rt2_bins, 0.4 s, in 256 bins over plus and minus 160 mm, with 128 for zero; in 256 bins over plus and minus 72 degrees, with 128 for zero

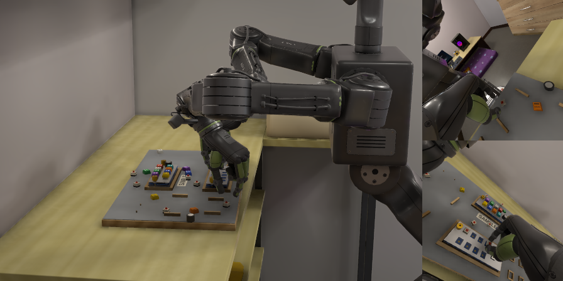R 390 -26 59, 1 1 -100, 100 3 1, 2, tips 15 34 125, 16 57 126, 7 45 64, -10 43 57, -22 41 53. L 333 168 57, 0 0 -100, 91 -41 0, 12, tips 15 -27 124, 15 -66 125, 7 -43 74, -10 -40 66, -22 -39 59. Base. Camera 174 1693 581, 13 -96 -26, -99 -13 0

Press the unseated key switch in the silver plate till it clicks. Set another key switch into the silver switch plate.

0 130 128 124 121 129 123 255 128 128 128 128 128 128 128 128 128 128 128 128 128 128 128 128 128 128 128 128 128 221 128 128 128 128 128 128 128 128 128 128 128 128 128 128 128 128 128 128
